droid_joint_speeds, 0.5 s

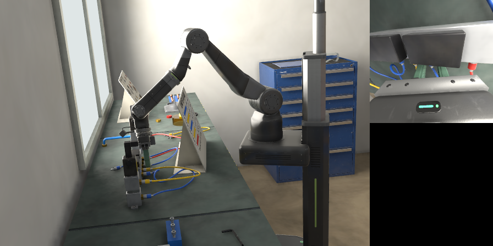R joints -35 54 73 20 53 1, 521 329 39, -14 24 -96, 35 -89 -28, 26. Torso joints 504. Base. Camera -165 1883 678, 30 -92 -27, -95 -29 -8

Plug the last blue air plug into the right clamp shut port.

[0.00, -0.27, 0.05, -0.25, 0.11, 0.12, 0.73, 0.000, -0.001, 0.000, 0.001]
